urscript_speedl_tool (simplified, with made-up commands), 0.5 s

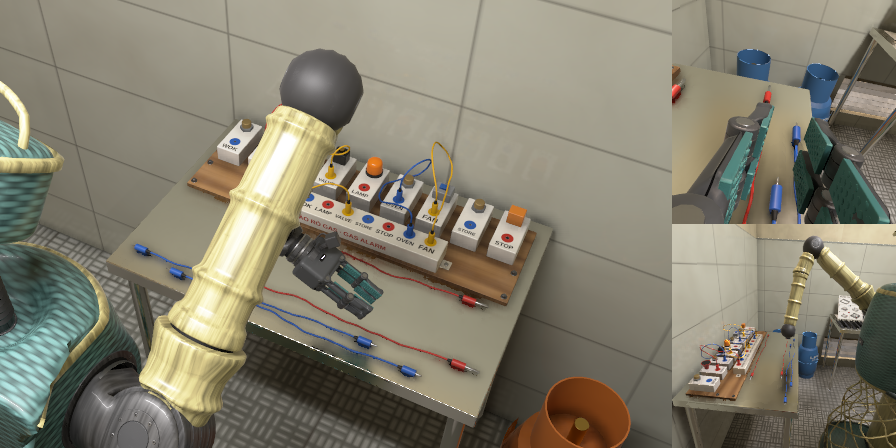R 101 1228 967, 80 42 -42, -49 7 -87, 30. Base. Camera 2198, 3 72 69, 100 -4 0

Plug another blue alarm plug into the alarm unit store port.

speedl(in_tool([-0.118, 0.025, 0.046, 0.06, 0.18, -0.13]), a=5)
rq_move(187)
set_base([0.000, 0.000, 0.000])
